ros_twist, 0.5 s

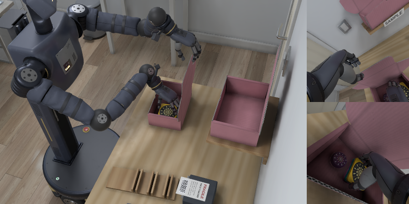R 562 65 32, 1 -21 -98, 100 4 0, 85, tips 15 -1 124, 21 99 125, 4 99 125, -12 93 121, -27 92 108. L 644 107 334, 14 1 -99, -99 -4 -14, 30, tips 15 -24 125, 21 -69 125, 4 -69 125, -12 -69 121, -27 -71 109. Base. Camera 931 -977 1313, -26 62 -74, 94 33 -6

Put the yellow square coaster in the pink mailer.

right_twist: {linear: {x: 0.000, y: 0.000, z: -0.001}, angular: {x: 0.00, y: 0.00, z: 0.00}}
right_gripper: {position: 0.091}
right_thumb: {thumb_x: -0.001, thumb_y: -0.059, thumb_z: 0.000}
right_index: {index_x: 0.002, index_y: 0.039, index_z: -0.004}
right_middle: {middle_x: 0.000, middle_y: 0.025, middle_z: 0.000}
right_ring: {ring_x: -0.001, ring_y: 0.011, ring_z: -0.002}
right_little: {little_x: 0.001, little_y: 0.005, little_z: -0.003}
left_twist: {linear: {x: 0.003, y: -0.001, z: -0.106}, angular: {x: -0.01, y: 0.06, z: 0.02}}
left_gripper: {position: 0.013}
left_thumb: {thumb_x: 0.000, thumb_y: -0.020, thumb_z: 0.000}
left_index: {index_x: 0.000, index_y: 0.018, index_z: 0.000}
left_middle: {middle_x: 0.000, middle_y: 0.018, middle_z: 0.000}
left_ring: {ring_x: 0.000, ring_y: 0.015, ring_z: 0.000}
left_little: {little_x: 0.000, little_y: 0.019, little_z: 0.000}
cmd_vel: {linear: {x: 0.000, y: 0.000}, angular: {z: 0.000}}
